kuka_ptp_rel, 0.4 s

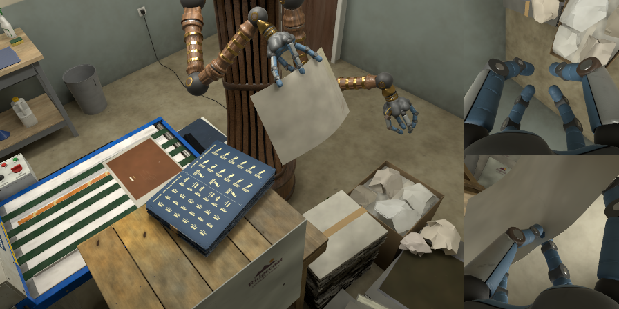R joints -3 55 -55 125 25 -96 39, 555 287 1447, 57 62 -54, 36 40 84, 0, tips 0 -10 182, 115 0 177, 0 7 183, -115 0 177. L joints 36 8 30 104 -1 -76 41, 386 829 986, 26 50 -82, 36 -84 -40, 42, tips 0 31 179, 30 0 179, 0 -30 179, -32 0 179. Torso joints 573. Camera 1834 262 2322, -67 -16 -73, -13 99 -10

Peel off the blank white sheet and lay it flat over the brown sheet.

R: PTP_REL {A1 9.43, A2 -1.62, A3 2.96, A4 4.41, A5 1.76, A6 -1.73, A7 -2.90}
L: PTP_REL {A1 0.07, A2 0.02, A3 0.04, A4 -0.28, A5 0.08, A6 0.23, A7 -0.09}
L: GRIP(42.1)
SET_torso({t1 1.4})
